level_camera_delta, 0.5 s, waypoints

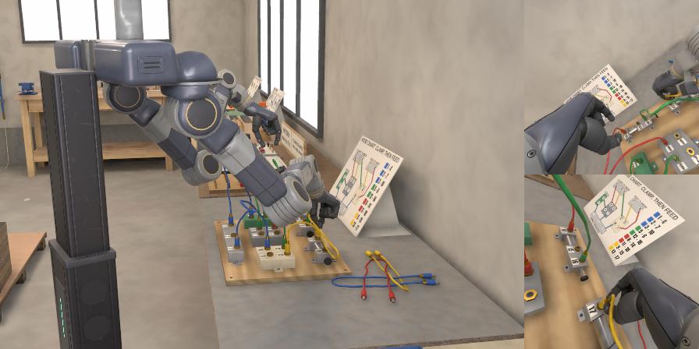R 167 579 1654, -5 100 6, 67 -2 74, 0, tips 15 37 124, 16 55 126, 6 44 67, -10 42 59, -21 40 54. L 20 351 1801, 14 99 2, -98 14 -13, 14, tips 15 -27 124, 15 -68 126, 7 -44 74, -10 -41 65, -21 -39 59. Base. Camera 1524, 0 25 97, 100 1 0

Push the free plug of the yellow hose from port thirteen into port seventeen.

R497528493497500501501t501507499i501492498m500500500r500501499l500501499 L502501501500500500501t500500500i500500500r500500500l500500500 B500500500
